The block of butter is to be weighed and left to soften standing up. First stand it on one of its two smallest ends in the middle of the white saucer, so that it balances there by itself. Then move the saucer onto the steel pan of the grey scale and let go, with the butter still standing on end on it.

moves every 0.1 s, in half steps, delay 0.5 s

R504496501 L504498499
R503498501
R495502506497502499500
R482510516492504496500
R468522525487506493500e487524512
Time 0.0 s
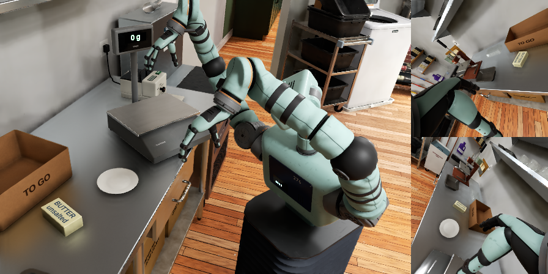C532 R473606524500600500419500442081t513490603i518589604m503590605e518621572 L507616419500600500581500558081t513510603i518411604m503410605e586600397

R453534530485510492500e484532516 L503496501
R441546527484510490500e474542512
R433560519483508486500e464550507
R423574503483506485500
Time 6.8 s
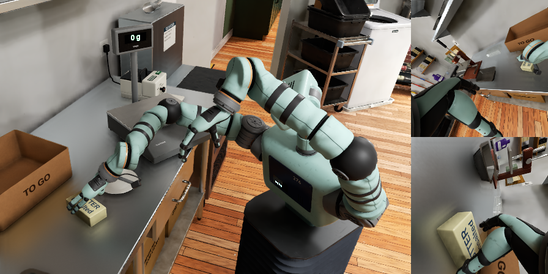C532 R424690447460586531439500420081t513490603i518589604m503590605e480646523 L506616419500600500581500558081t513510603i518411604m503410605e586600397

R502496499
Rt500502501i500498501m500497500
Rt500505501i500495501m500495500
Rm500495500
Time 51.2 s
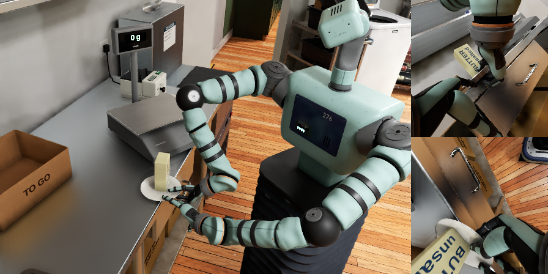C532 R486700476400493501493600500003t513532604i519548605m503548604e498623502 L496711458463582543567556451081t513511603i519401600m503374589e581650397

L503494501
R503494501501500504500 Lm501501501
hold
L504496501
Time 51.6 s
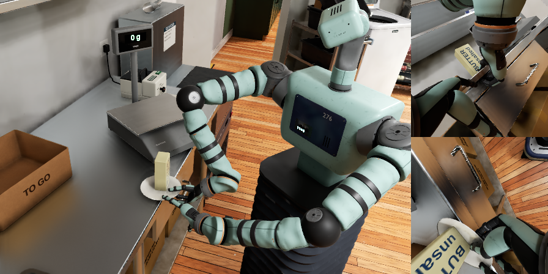C532 R486700476401489501489599500003t513532604i519548606m503548604e498623501 L496710458463582543567556451081t513511603i519401600m503374589e581650397

Lm500501501
hold
R502492499i497479490m501492497 L503494501m499501501
R502488499 L503490501
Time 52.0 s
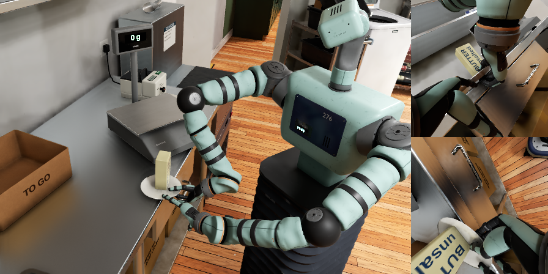C532 R486699476401487501487599500003t513532604i519548606m503548604e499624500 L496710458463582543567556451081t513511603i519401600m504374589e581650397

R503484501 L503486501
R503478501 L503480501
R503472501 L501474504
R502466506 L500470506m500502502
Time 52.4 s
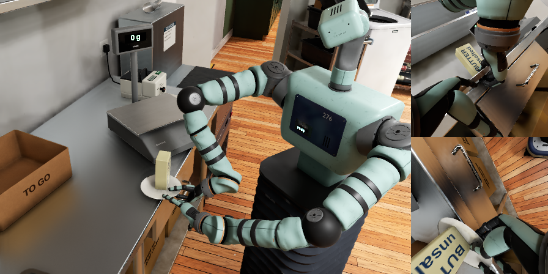C532 R486699476401487501487599500003t514532604i519548606m503548604e499624500 L496710458463582543567556451081t513511603i519401600m504374589e581650396

R500462513 L499468511m500502503
R497462518 L497466518
R495462523 L496466527m500503504
R493464530t502525487i499478489 L496468533m499504503
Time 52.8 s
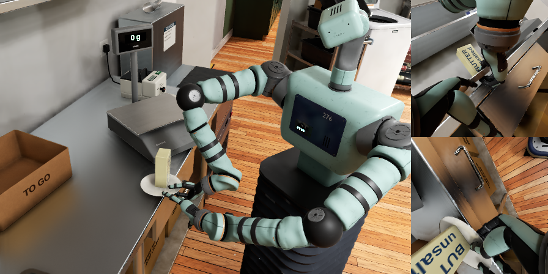C532 R486696476401487501487599500003t513532604i517549606m504548605e498622501 L496706458463582543567556451081t513511603i519401600m503374588e582648395

R493466536e487482542 L493468536m500499498
R492466539e484490558 L492470540m500495494
R490466541e486488559 L491470543m501495494
R490468541e490490558 L492470545m502495494
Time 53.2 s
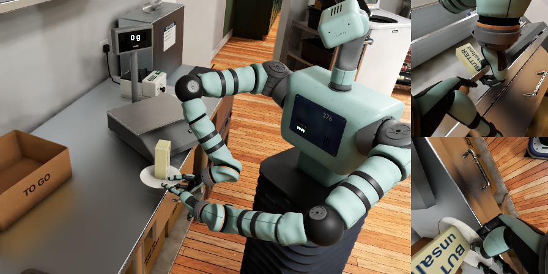C532 R485689479401488501488599500003t513532604i517548606m504548605e497615503 L494700461463582543567556451081t513511603i519401600m504373589e581646394

R492468540e490488565 L493468542m502496494
R492468540e496488558 L492470540m501499497
R493470536 L493472536m499499498
R494472532e501486548 L496474531m498498496
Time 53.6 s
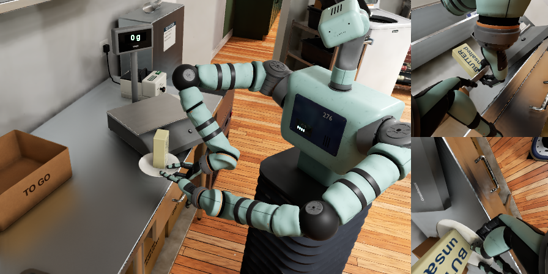C532 R483682487401487501487599500003t512533604i517548606m504549605e494611513 L492693469463582543567556451081t513511603i519401600m503372587e578644397

R496476525e501494548 L496478527m497496494
R498482520e501496540 L496482520m497496493
R499486515e502496525 L500488513m498496494
R501490508e501496515 L503490508m500500501
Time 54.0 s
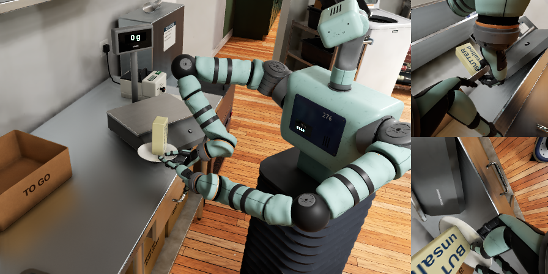C532 R480676496401487501487599500003t513532604i517548606m504548605e492607527 L490687478463582543567556451081t513511603i519401600m505369583e575643402

R503492501t501525487 L503492503m502503504
Lm502506508
Lm502510512
Lm502512513
